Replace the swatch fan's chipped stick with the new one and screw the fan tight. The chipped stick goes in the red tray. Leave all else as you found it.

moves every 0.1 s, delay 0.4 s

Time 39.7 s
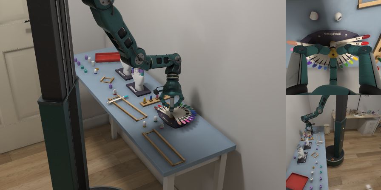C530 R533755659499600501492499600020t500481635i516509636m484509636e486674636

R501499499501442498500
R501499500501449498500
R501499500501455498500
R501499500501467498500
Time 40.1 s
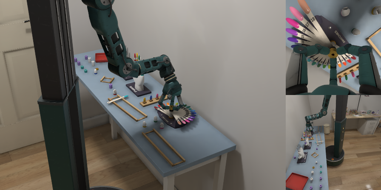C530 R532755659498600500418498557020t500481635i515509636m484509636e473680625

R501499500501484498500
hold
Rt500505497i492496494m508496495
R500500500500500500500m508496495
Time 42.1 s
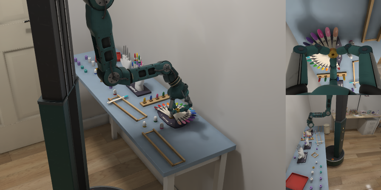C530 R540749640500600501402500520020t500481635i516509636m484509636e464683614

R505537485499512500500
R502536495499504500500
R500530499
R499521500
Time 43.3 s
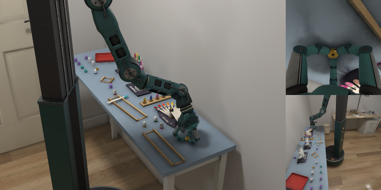C530 R549771613500600500438500579020t500481635i516509635m484509636e483678616

R499501500t500495501i506504501m494503501
Rt500494501i507504501m494504501
Rt500494501i507504501m494504501
Ri505503501m495503501
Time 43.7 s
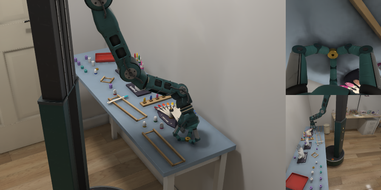C530 R550771613500600500438500579023t500479636i516510636m483510636e484678616

Rt500497501
hold
Rt500502500i501500500m499500500
Rt500506499i495497498m505497498
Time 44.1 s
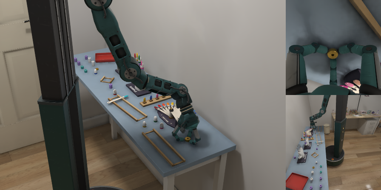C530 R549771613500600500438500579034t500474636i522513636m478513636e484678616

Rt500510496i490494495m510494495
R499497500t500507497i491495496m509495496
R500490500t500499500i499499500m501499500
R500480500t500495503i505503504m495503504
R500470500t500494504i506504505m494504505
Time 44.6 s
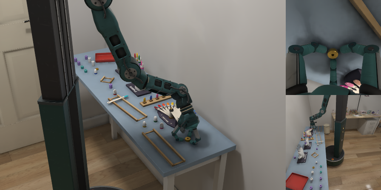C530 R550771613500600500438500579037t500474636i523514635m477514636e484678616

R498463504500499500500t500497502i504502503m496502503
R496459511500496500500t500499501
R492467524500491501500t500501500
R486482541500485501500
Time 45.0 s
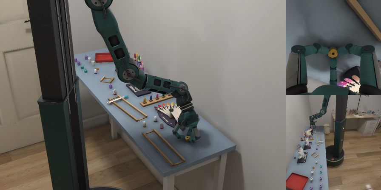C530 R549767613500600500438500579027t500477635i518510634m482510634e481679615

R482494554500481500500
R481499557500479500500
R481500557501479500500
R481501557501479501500
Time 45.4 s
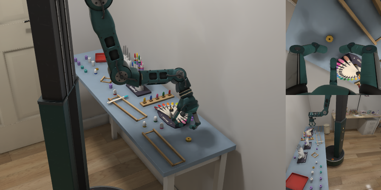C530 R547751618500600500433500575034t500474637i522513637m478513637e473681615

R483504550501482501500
R488510537501487500500
R493515522501492500500
R497515509
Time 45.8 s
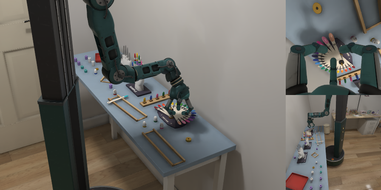C530 R539749642501600499414501552034t500475637i522513637m478513637e468682617

R499514502
R500513500
R500511500
R500507499
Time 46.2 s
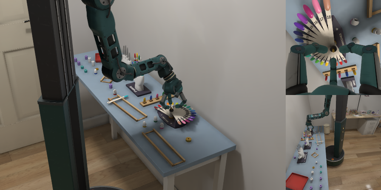C530 R533753658500600499406500533034t500475637i522513637m478513637e468682621

R501504500t500505500i495497500m505497500
R501501500
hold
Rt500504500i495497500m505497500
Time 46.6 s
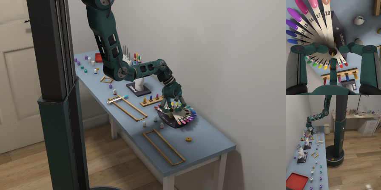C530 R533758659500600500405500532034t500475637i522513637m478513637e469681622

Ri495497500m505497500
Rt500503500m505497500
Rt500499499i499499499m501499499
Rt500501498i497498497m503498497
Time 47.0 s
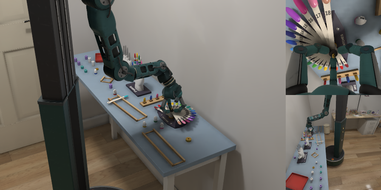C530 R533759659500600500405500532024t500480637i518510637m482510637e470681622

Rt500503497i494497495m506497495
hold
Ri495497497
Rm505497497
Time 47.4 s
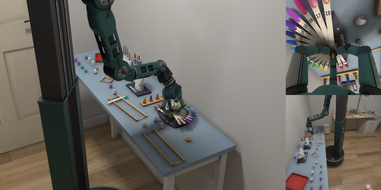C530 R533759659500600500405500533018t500482637i515509638m485508638e470681622

hold
hold
R500496500
R500491500
R500486500
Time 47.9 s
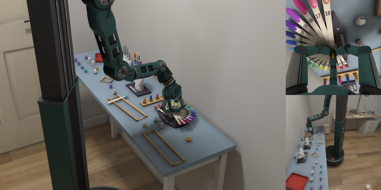C530 R533759659500600500405500533017t500482636i514508636m486508636e470681622

R500483500
R499483500
R501487498
R512491486500499500500
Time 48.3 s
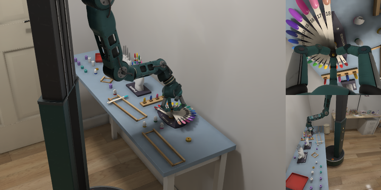C530 R533757659500600500405500533017t500482636i514508636m486508636e469681622

R523494472
R531497462500499500500
R537499456499498500500
R539500453499498500500
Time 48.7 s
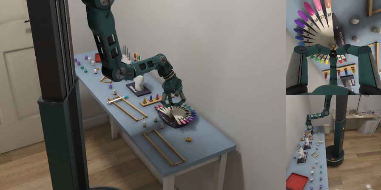C530 R533750658500600500405500532017t500482636i514508636m486508636e468682620

R538500452
R538501453500499499500
R536506456500498499500
R526520467
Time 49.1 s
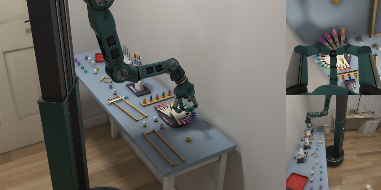C530 R548749641499600500405500530017t500482636i514508636m486508636e472681618

R516533481
R507538492
R502535498
R499527501
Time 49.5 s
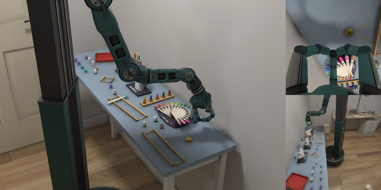C530 R563750624500600500404499528017t500482636i514508636m486508636e483679615

R499518501
R499511501
R499506500t500502499i497497498m503497497
Rt500501500i499499499m501499499
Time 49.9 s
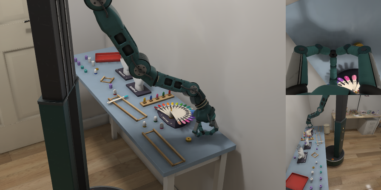C530 R567767618500600500404500528017t500482636i514508636m486508636e494674615

Rt500499500i501500500m499500500
Rt500498500i501501500m499501500
Rt500498500i502501500m498501500
Rt500497500i502501500m498501500
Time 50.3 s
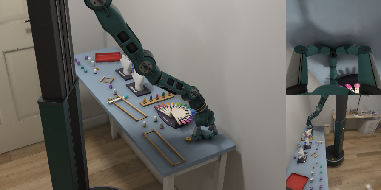C530 R567771619500600500404500528017t500482636i514508636m486508636e500671616

Rt500494500i506504500m494504500
Rt500492501i508505501m492504501
Rt500492501i508505501m492505501
Rt500494501i506504501m494504501
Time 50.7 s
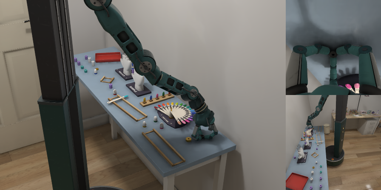C530 R567771619500600500404500528020t500481636i515509636m484509636e500671616

hold
R500501500t500494501i501501501m499501501
Rt500500501i499499501m501499501
Ri498499501m502499501
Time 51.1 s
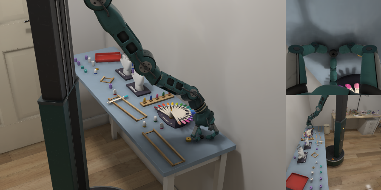C530 R567771619500600500404500528036t500473636i522513636m478513636e500671616

Rt500503500
R500500500t500498500i505503500m495503500
R500495500t500496500i506504500
R500487500t500503500i498499500m502499500
R501473500t500510500i492495500m508495500
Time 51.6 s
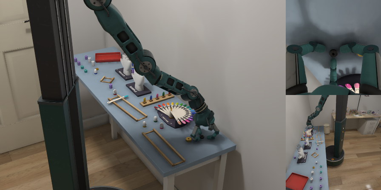C530 R567771619500600500404500528040t500470636i524514636m476514636e500671616

R499463501i490494500m510494500
R492458509500499500500t500505500i496497500m504497500
R484461519t500502500i496498500m504498500
R473476533500499501500t500501500
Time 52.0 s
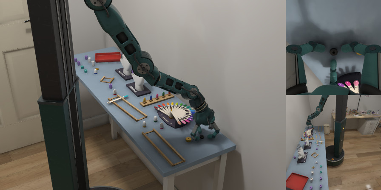C530 R567768619500600500404500528045t500469637i527515636m473515636e496673616

R464491544500498501500t500503500
R460499550500498500500t500500499i498499499m502499499
R459500551500498500500t500502498i495497497m505497497
R459500550500498501500t500500499i499500500m501499500
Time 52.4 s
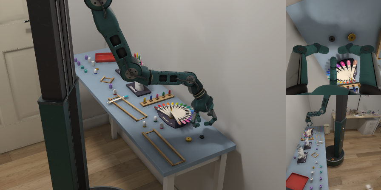C530 R565753621501600500404501527026t500478637i518511637m482511637e483679615

R462502547500498501500t500502500i497499499m503499499
R471508536t500501501i502501501m498501501
R481513523501499501500t500501501i502501501m498501501
R492509511
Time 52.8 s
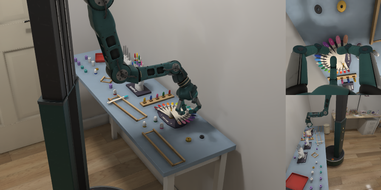C530 R547749643501600500403501524020t500480636i515509636m485509636e471681617

R498503503
R500500500
R500500500500500500500
hold
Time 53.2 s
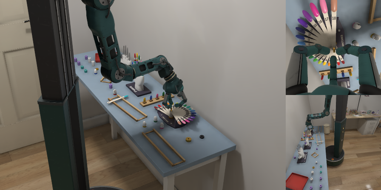C530 R534751657500600499403501522018t500481636i514508636m486508636e467682619

R500501500
R501506500
R501511500
R500513500
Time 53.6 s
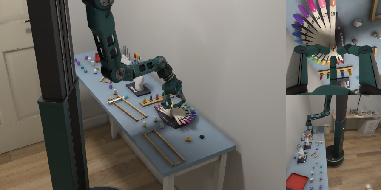C530 R533753659500600500402500522020t500482636i516509636m484509636e467682620

R500512500
R500509500
R500505500
R500502500
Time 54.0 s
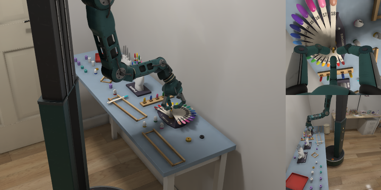C530 R533755659500600500402500522020t500482636i516509636m484509636e468682620

hold
hold
Rt500503500i498499500m502499500
Rt500505500i496498500m504498500
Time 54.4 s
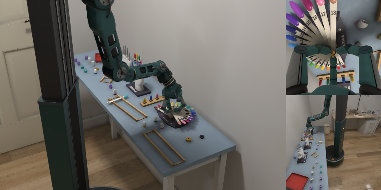C530 R533759659500600500402500522020t500482636i516509636m484509636e469681621

hold
Rt500504500i496498500m504497500
Rt500499500i499500500m504497500
Rm504497500
Rt500501499i498499498m501499499
hold
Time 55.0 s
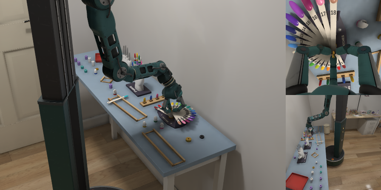C530 R533759659500600500402500522013t500486636i513508637m487508636e469681621

hold
hold
hold
hold
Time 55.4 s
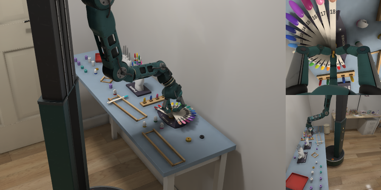C530 R533759659500600500402500522011t500485636i513507637m490506637e469681621

R500496499i498499499
R500492499
R500486499
R500482500
R500483500
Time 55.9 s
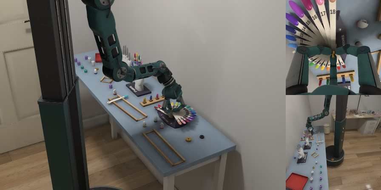C530 R533759659500600500402500522011t500486637i513507637m489506636e469681621

R500487497500501500500i499499500
R502491484500509500500t500504500i496498500m504498500
R503494468500519500500i496498501
R505497453500527500500t500504500
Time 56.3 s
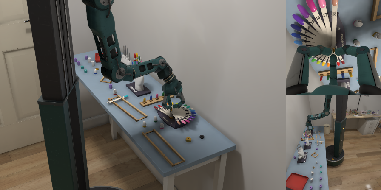C530 R533753659500600500402500522009t500487636i511507636m489506636e468682620

R506499444500532500500t500504500i496498500m504498500
R506500440500534500500t500504500i496497500m504498500
R504500460499522500500t500505500
R501501486499508500500t500501499i497498498m503499498
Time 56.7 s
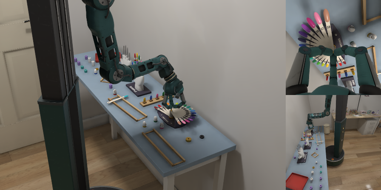C530 R534749649500600500408500540003t500490636i508505636m492504636e466682617

Rt500502498i496498497m503498497
Rt500503498m504498497
R500500502500499500500t500503499 B500500500
R499500510500494500500t500499499i500500498m500500498
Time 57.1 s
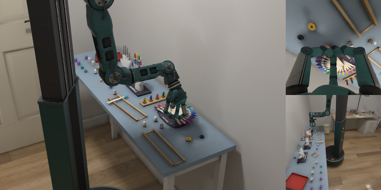C530 R536749629500600501430500572000t500492638i507504639m493504638e465683614

R498500521500488500500t500494499i505503498m495503499
R497500534500481500500t500490499i509505498m491505499
R496500544500475500500
R495499549500473500500
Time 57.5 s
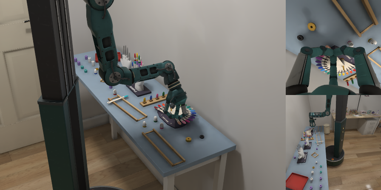C530 R536749631500600500429500571000t500492637i507504638m493504638e465683614

R495501546500474500500
R497507533501481500500
R498511520501489500500
R499508508501495500500
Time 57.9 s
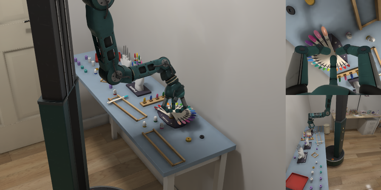C530 R534749646500600500411500546017t500483636i514508636m486508636e465682616

R500503502
hold
hold
R500506499
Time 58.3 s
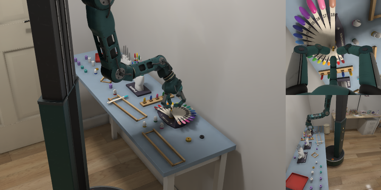C530 R533752659500600499403500523020t500482636i516509636m484509637e467682620

R500512499
R500514499
R500512500
R500509500
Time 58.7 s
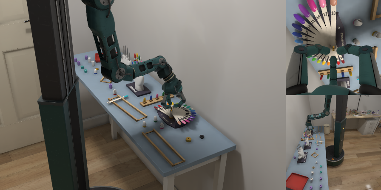C530 R533753659500600500402500522020t500482636i516509636m484509637e467682620

R500505500
hold
hold
R500500500t500503500i498499500m503499500
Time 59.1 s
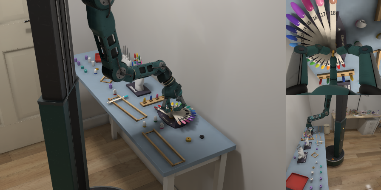C530 R533759659500600500403500522020t500482636i516509636m484509637e468682620

Rt500506500i496498500m504497500
hold
Rt500505500i496498500m505497500
Rt500499500i501500500m505497500
Rt500501499i499499499m501499499
